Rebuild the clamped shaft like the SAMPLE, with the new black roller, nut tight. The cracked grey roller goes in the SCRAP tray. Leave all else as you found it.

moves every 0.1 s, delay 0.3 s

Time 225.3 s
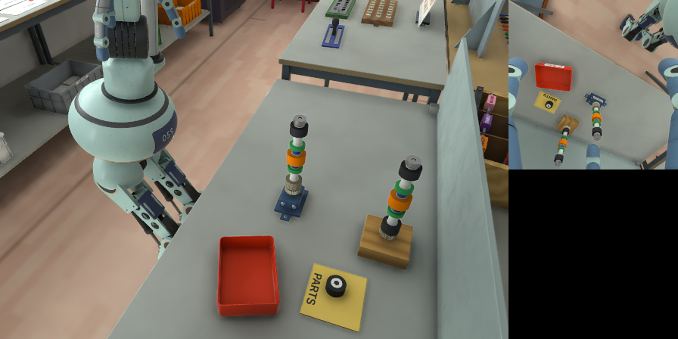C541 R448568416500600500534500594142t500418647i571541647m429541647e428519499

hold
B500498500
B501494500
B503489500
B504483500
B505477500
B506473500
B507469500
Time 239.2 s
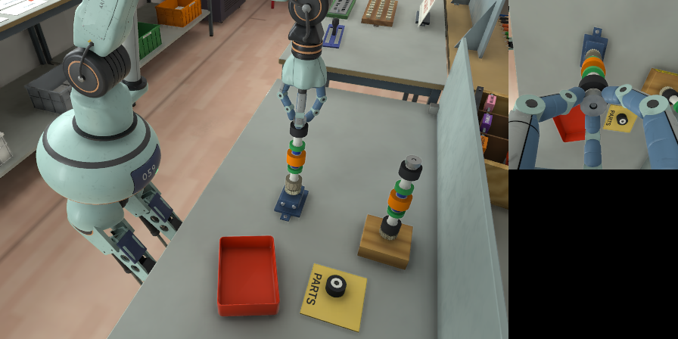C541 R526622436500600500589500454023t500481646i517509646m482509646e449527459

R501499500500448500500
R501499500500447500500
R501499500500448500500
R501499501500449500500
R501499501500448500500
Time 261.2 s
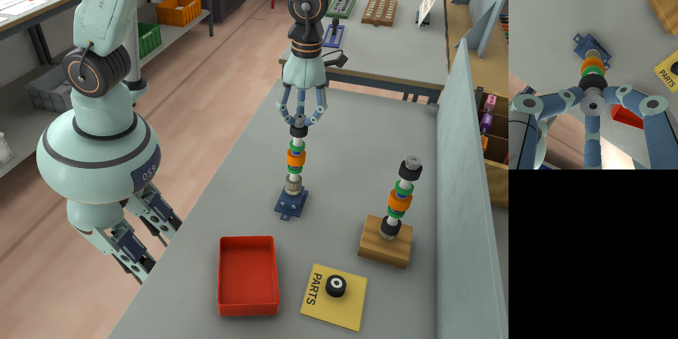C541 R526621435500600500509500400024t500480646i517510647m482509647e448527459

R501499500500447500500
R501500500500447500500
R500500500500449500500i495496497m508499497
R500499500500448500500
R501499500499447500500
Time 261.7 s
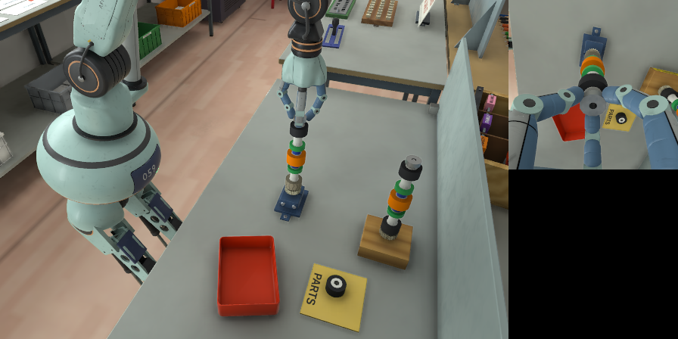C541 R527621435500600500588500453024t500479646i517510647m482509647e448527459

R501500500499448500500
R500500500500449500500
R500499500500448500500
R500499500499447500500
R500500500499447500500i493497498m506497498
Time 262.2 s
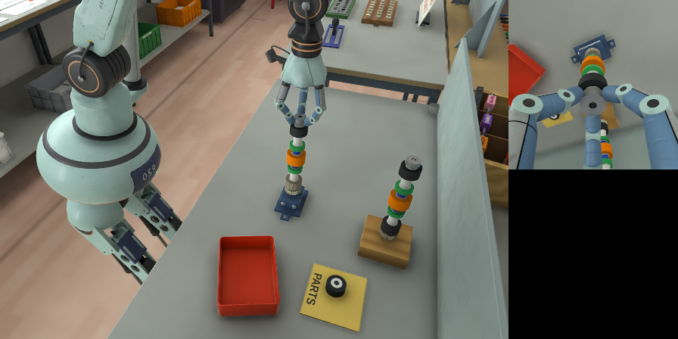C541 R526621435500600500588500548025t500479646i518509647m483510647e448527459

R501499500500448500500
R501499500500448500500
R500500500499448500500
R500500500499448500500
R500500500500448500500
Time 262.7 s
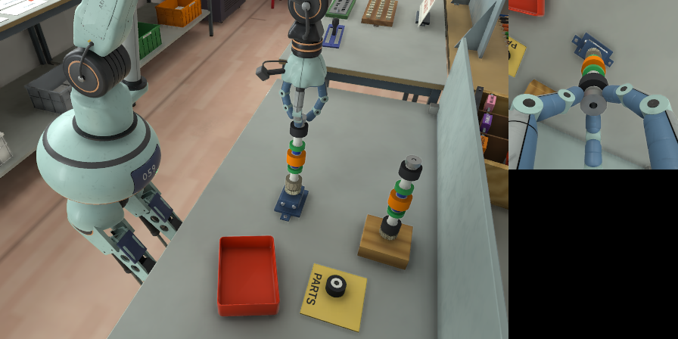C541 R527621435500600500508500600025t500480646i518510647m483510647e449527459

R500500500500448500500
R500499500500451500500
R500499500500467500500
R500498500500486500500
hold
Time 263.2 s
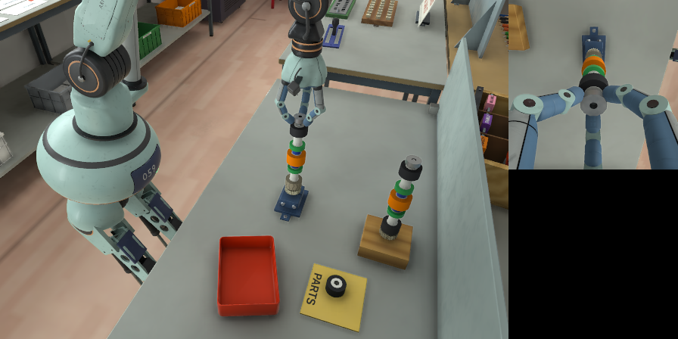C541 R526621435500600500421500562025t500480646i518510647m482510647e449527459

hold
R500499500t500503499i495497498m505498498
R500500500500504500500t500501499i498499499m502499499
R500500500500522500500t500499500i501501500m499501500
R500500500500541500500t500497500i503502500m497502500
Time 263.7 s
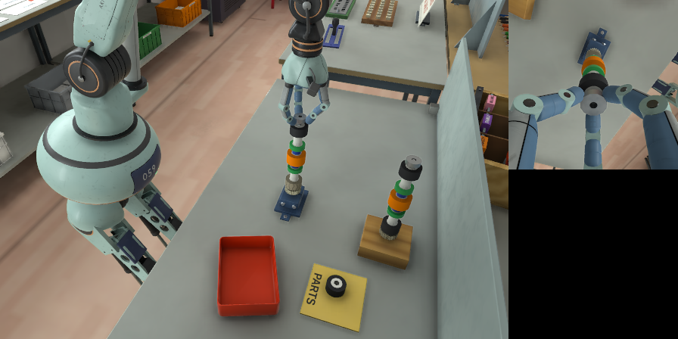C541 R526621435500600500410500544025t500480646i518510647m482510647e449527459

R500500500500550500500t500495500i504503500m495502500
R500500500500552500500
R500500500500552500500t500498500i503502500
R500500500500552500500i501501499
R500500500500552500500m500500499
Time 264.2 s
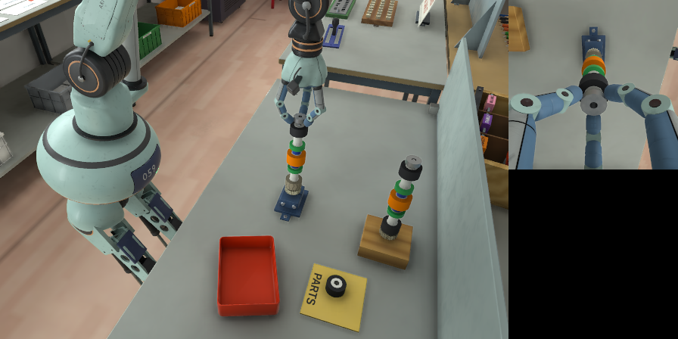C541 R526621435500600500453500588033t500476646i521512648m479512647e448527459

R500500500501553500500
R500500500501552500500t500499500
R500500500500551500500
R500500501500552500500
R500500501500552500500
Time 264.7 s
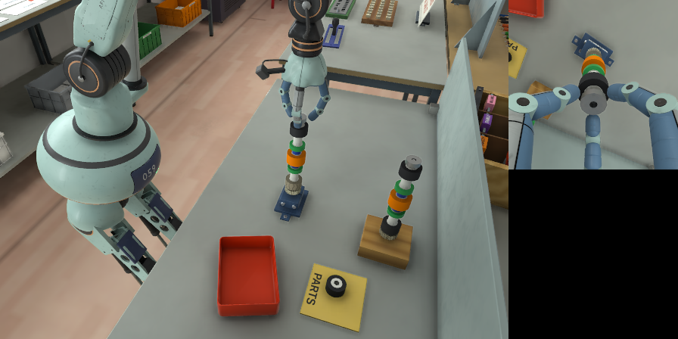C541 R526620435500600500548500588035t500475646i523513647m477513647e448527459

R500501500501552500500
R500501499501552500500
R500500499500552500500
R500500500500552500500
R500500501500552500500
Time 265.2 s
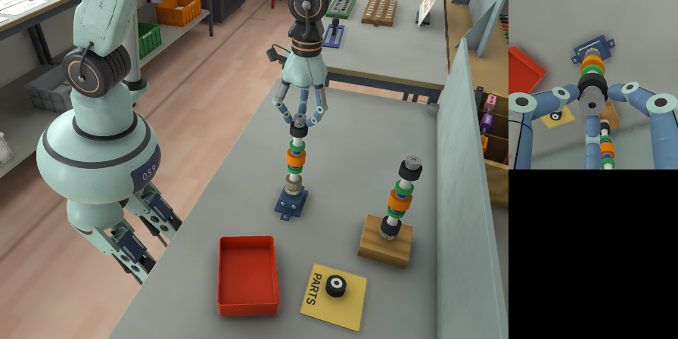C541 R526621435500600500600500499036t500474646i523513647m477513646e449527459

R500500500500552500500
R500500500500552500500
R500500500501552500500
R500500500501552499500
R500500500500553499500
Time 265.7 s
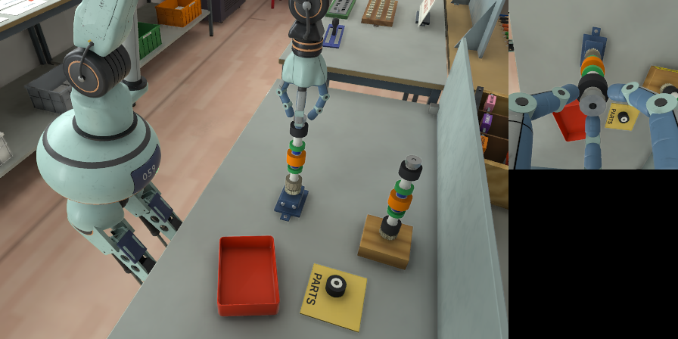C541 R527621435500600500562500421036t500474646i523513647m477513646e449527459

R500500500500551500500
R500500500500552500500
R500500500500552500500
R500500500501552500500
R500500500501553500500
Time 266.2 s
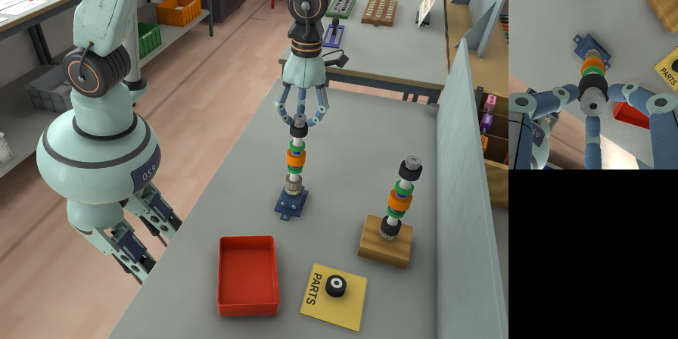C541 R527621435500600500468500405036t500474646i523513647m477513646e448527459

R500500500500552500500
R500500500500551500500
R500500500500548500500t500504500i496497500m504498500
R500500500500531500500
R500500500500514500500t500504500i496497500m504498500
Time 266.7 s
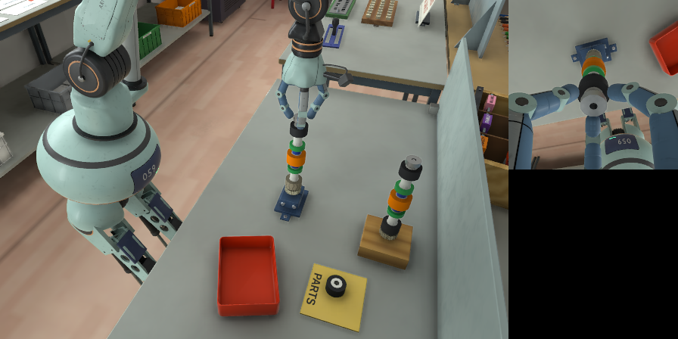C541 R527621435500600500403500475036t500474646i523513647m477513646e448527459

Rt500504500i495497500m504498500
Rt500504500i495498500m504498500
Rt500504500i499500500m500501500
Rt500501499i496498498m503499498
R500501500500496500500t500503498i493496496m507496497
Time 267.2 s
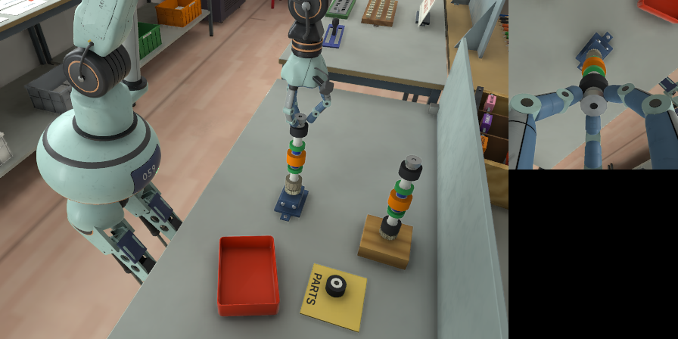C541 R526621435500600500401500515027t500479646i519510647m481511647e448527459

R500501500500478500500
R500500500500459500500
R500499500500449500500i494496498m506498498
R501500500500447500500
R501500500499448500500i495496498
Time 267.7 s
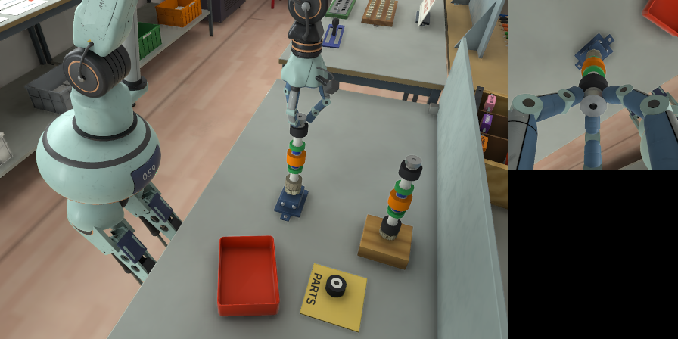C541 R526621435500600500401500483025t500480646i517510646m482509647e448527459

R500500501499449500500
R500500500500448500500
R500500500500448500500
R500500500500449500500
R500499500500448500500
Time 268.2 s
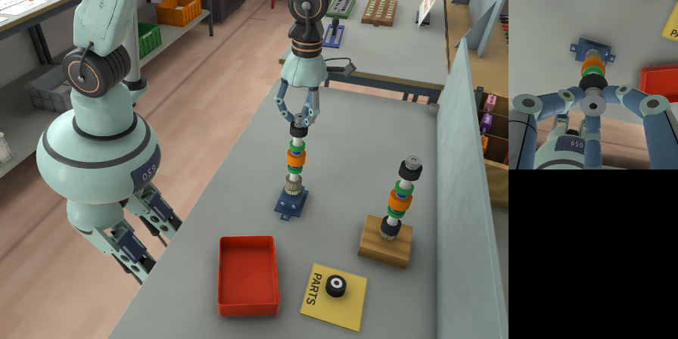C541 R527621435500600500462500408025t500480646i518509647m482510647e449527459

R500500500500448500500
R500500500500448500500
R500500500499448500500
R500500500499447500500
R500499500500448500500
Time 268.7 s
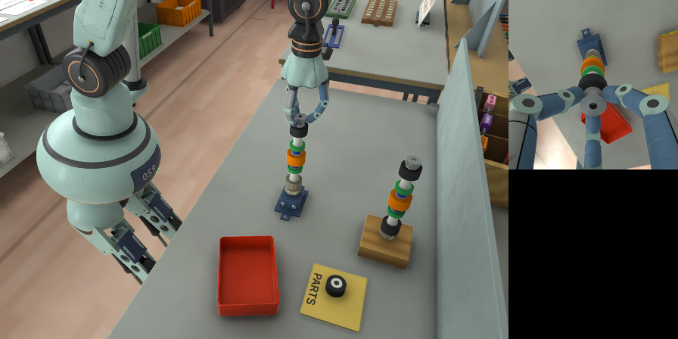C541 R526621435500600500555500416025t500479646i518509647m482510647e448527459

R500499500500449500500
R500500500500448500500
R500500500499448500500
R500500500499448500500
R500500500500447500500
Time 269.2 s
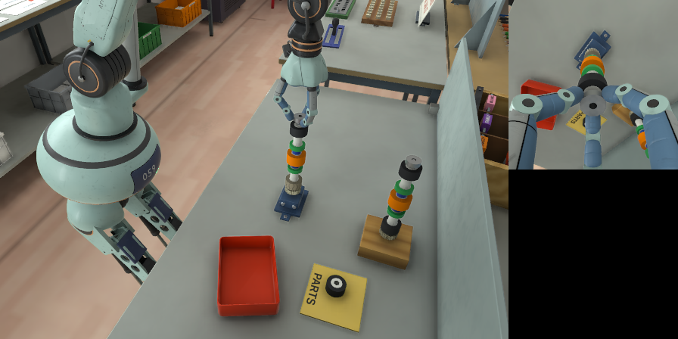C541 R526621435500600500600500500025t500479646i518509647m482510647e448526459

R500500500500448501500
R501500500499448500500t500504499i494498498m505497498
R501500500499449500500
R500499500500448500500
R500500500500447500500
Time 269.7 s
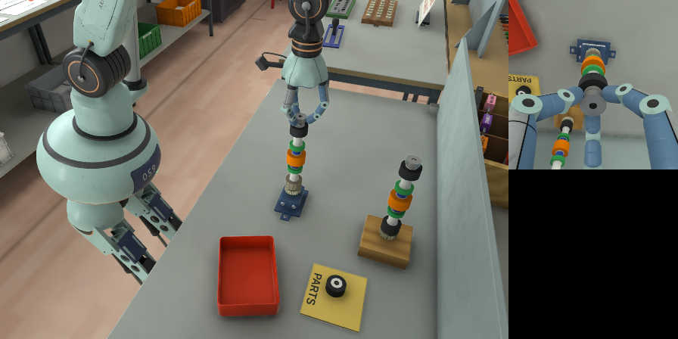C541 R527621435500600500554500584025t500479646i518509647m482510646e448527459

R500500500500447500500
R500499500499449500500
R500500500499448500500
R500500500500448500500
R500500500500452500500
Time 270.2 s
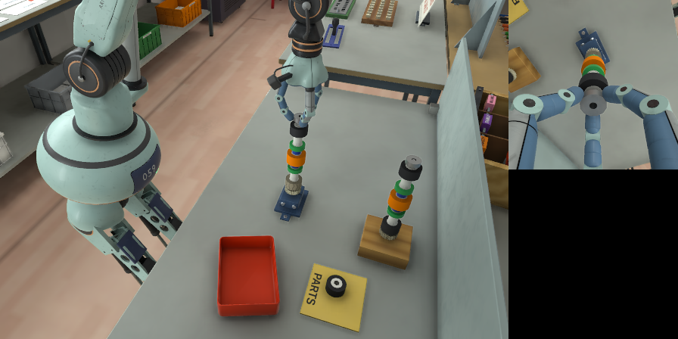C541 R526620435500600500460500592025t500480646i518510647m482510647e448527459

R500499500500468500500
R500498500500486500500
Rt500503499m505498498
Rt500502499i495497498m504498498
hold
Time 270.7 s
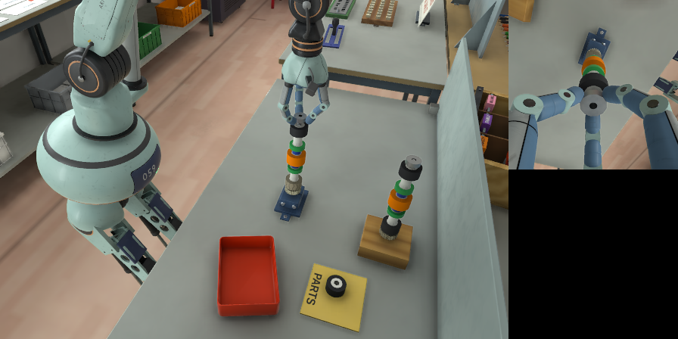C541 R526620435500600500410500544025t500480646i518510647m482510647e448527459

hold
R500499500t500503499
R500497500
R500495500
R500495500
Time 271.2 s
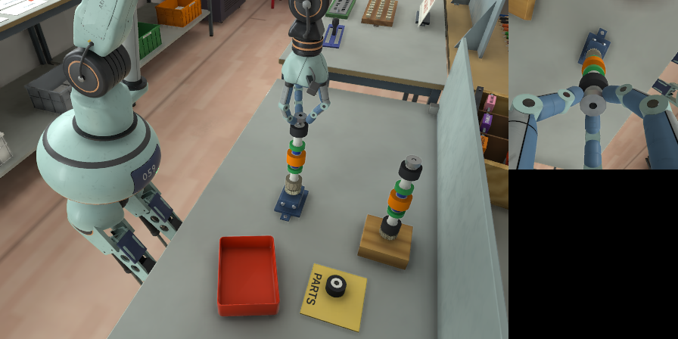C541 R526620435500600500410500544025t500479646i518510647m482510646e448527459

R500496500
hold
hold
hold
R499496500
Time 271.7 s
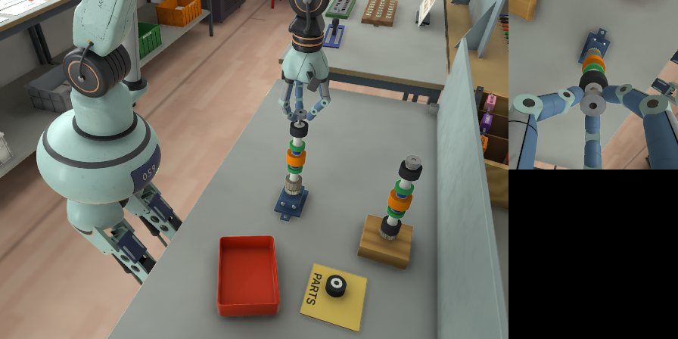C541 R526618435500600500410500544025t500479646i518510647m482510646e448526459

R497492499
R489490495500506500500
R480492491500512500500
R473495488500516500500
R470499486500518500500
R470503486500518500500
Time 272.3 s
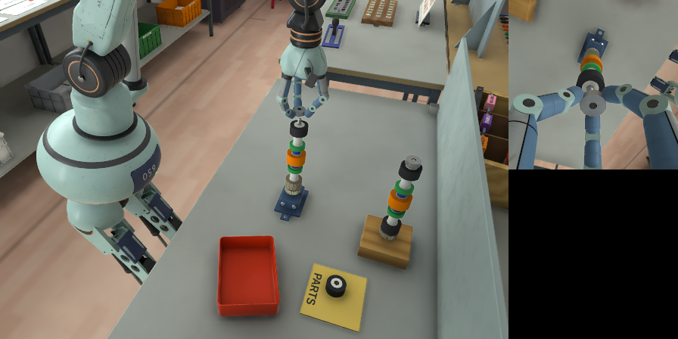C541 R523615434500600500413500550025t500479646i518510647m482510646e443524460

R473507487500518500500
R477512488500518500500
R481517490500518501500
R483523492500519501500
R487528494500519500500
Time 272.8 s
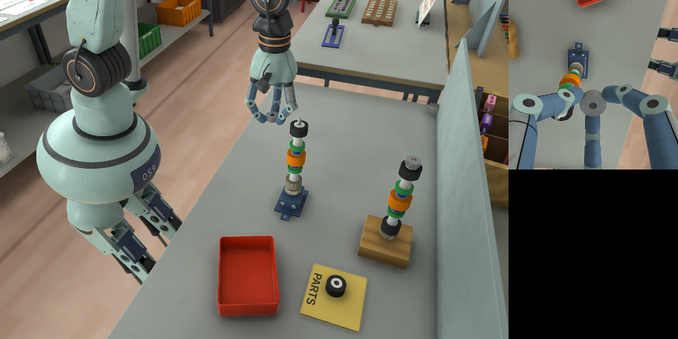C541 R507617426501600500437500578025t500479646i518510647m482510646e434520461

R489531495500518500500
R491533495500518501500
R492533495500518500500
R491534496499518500500
R490533496499518500500
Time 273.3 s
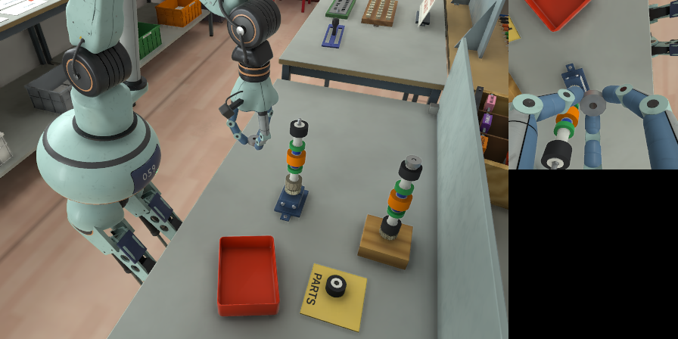C541 R499633422500600501468499595025t500479646i518510647m482510646e437522458

R492533496500518500500
R493533496500518500500
R494535497500517500500
R495538497500511500500
R496541498500505500500
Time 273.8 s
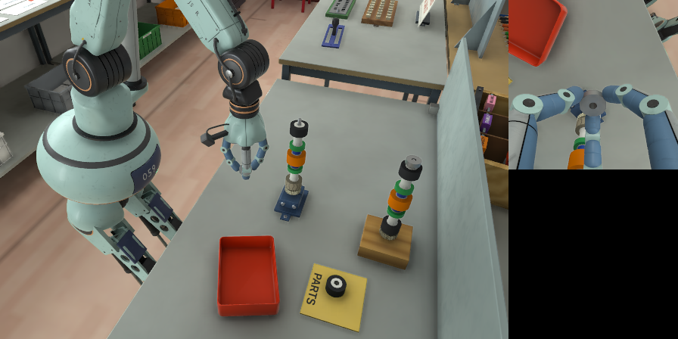C541 R495651420500600500503500600025t500479646i518510647m482510646e444526453

R498542499
R499541499i496497498m504499499
R500532499
R500524500
R499516501
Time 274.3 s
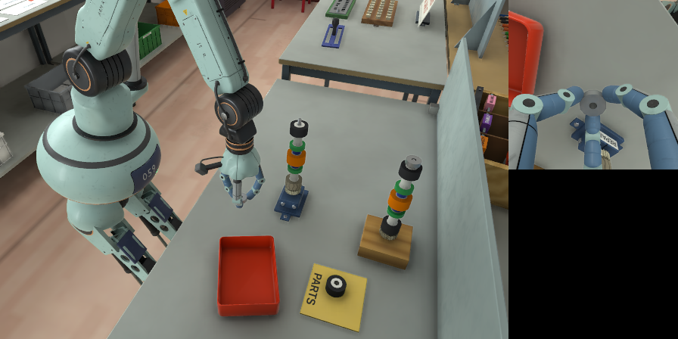C541 R493672419500600501514500599025t500479646i518510647m482510646e457536444

R500511500
R500505500
R500501500
hold
hold
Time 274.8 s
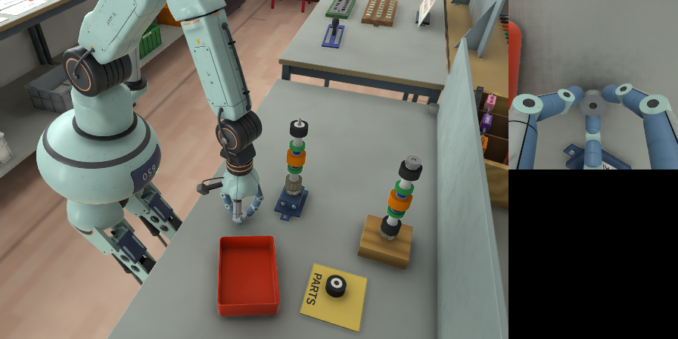C541 R493682419500600500514500599025t500479646i518509647m482510647e462541441

R500501500
R500502500
R500503500
R500503500
R500503500
R500503500
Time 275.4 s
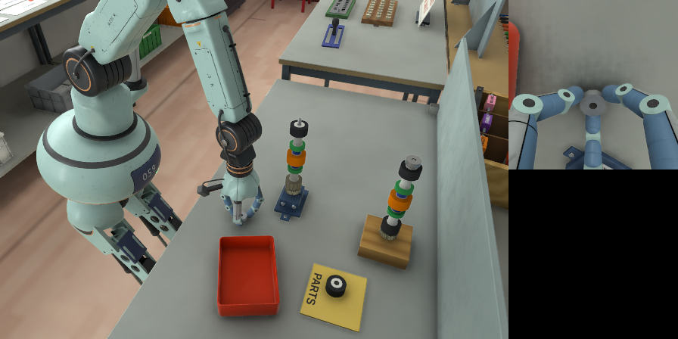C541 R493683419500600500514500599025t500479646i518509647m482510647e462541440

R500503500
R500500500
hold
hold
hold
hold
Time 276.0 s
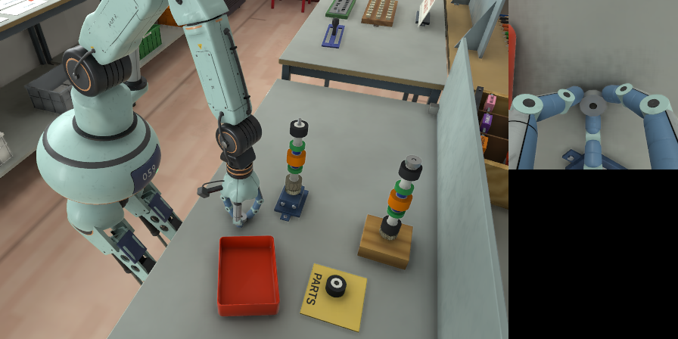C541 R493684419500600500514500599025t500479646i518509647m482510647e463542440

Ri495499498m503497498
Rt500502499i497499499m502499499
Rt500499500i500499500m500501500
Rt500498500i502501500m498502500
Rt500496500i504502500m497502500
Rt500493500i507504500m494504500
Rm495503500
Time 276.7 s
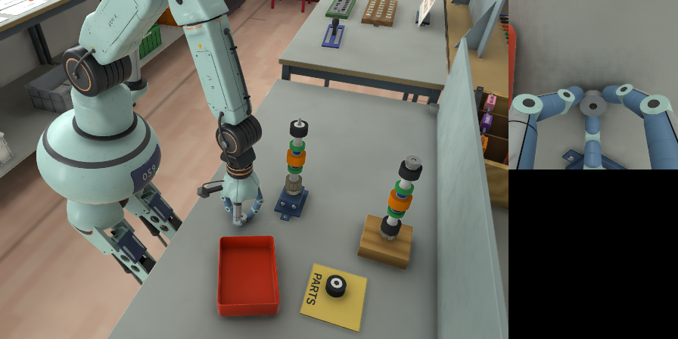C541 R493684419500600500514500599026t500479646i518510647m481510647e463542440

Ri505503500m497502500
Rt500499500i503503500
Ri502502500
Ri500501500
Ri499500500
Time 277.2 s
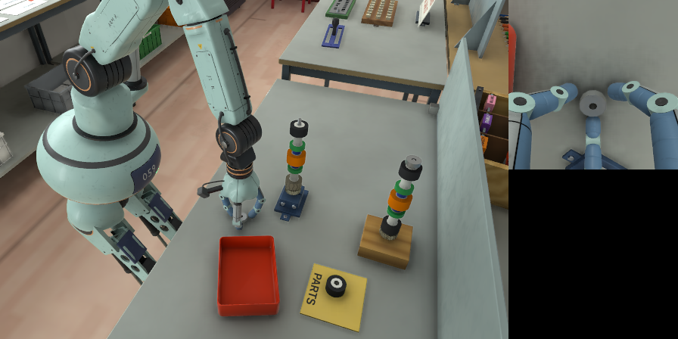C541 R493684419500600500514500599040t500472646i525513647m475514647e463542440

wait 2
R500495500t500494500i505502500m495503500
R500489500
R500480501t500495500
R500470501
R500460500
R501454500
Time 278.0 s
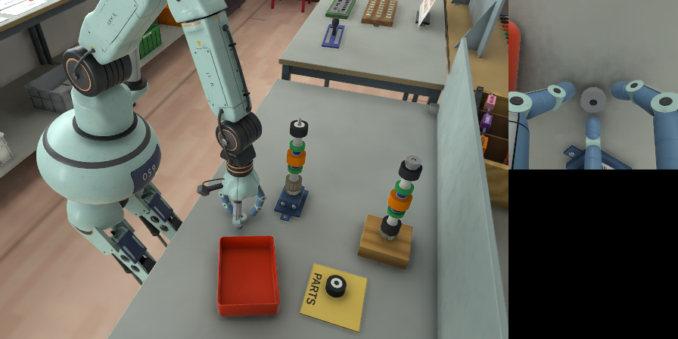C541 R493681419500600500514500599050t500467647i528516647m472516647e460539442

R503451502500502500500
R505451503500506500500
R509450504500510500500
R511451505501513500500
R512451506501514501500
